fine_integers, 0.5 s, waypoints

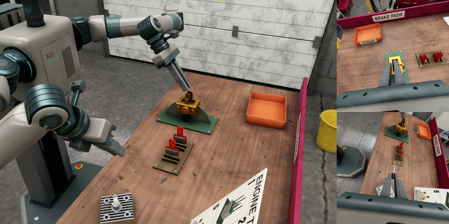R 559 -375 184, 22 53 -82, 97 -8 21, 11. L 625 75 150, 58 -5 -81, -9 -100 0, 11. Base. Camera 862 -876 695, -25 79 -56, 95 31 0
55923,-37533,18366,-19950,-19475,-8103,1132,62458,7514,15037,29612,-1314,9523,1068,0,0,0

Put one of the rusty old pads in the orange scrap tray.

55961,-37594,18297,-19959,-19363,-8242,0,63732,7480,13400,29603,-1309,9549,1068,-2,-13,-2
